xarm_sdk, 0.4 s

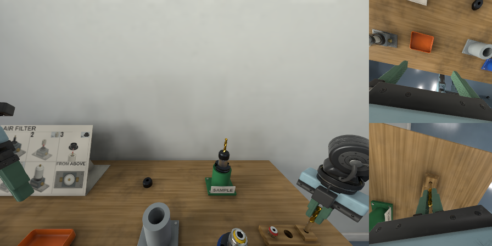R 438 -369 110, 1 0 -100, -90 -43 0, 9. L 370 350 283, -1 -1 -100, 0 -100 1, 110. Head 0 22. Camera 210 0 480, 93 0 -37, 0 -100 0
right.set_servo_cartesian([437.5, -369.0, 110.2, -179.7, -0.3, -64.2])
right.set_gripper_position(68)
left.set_servo_cartesian([370.5, 350.2, 283.3, 179.6, 0.4, 0.1])
left.set_gripper_position(850)
head.move(0.0, 21.5)

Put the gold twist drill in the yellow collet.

right.set_servo_cartesian([419.1, -311.4, 170.7, -179.9, -0.3, -64.2])
right.set_gripper_position(0)
left.set_servo_cartesian([370.4, 350.4, 283.2, 179.6, 0.4, 0.0])
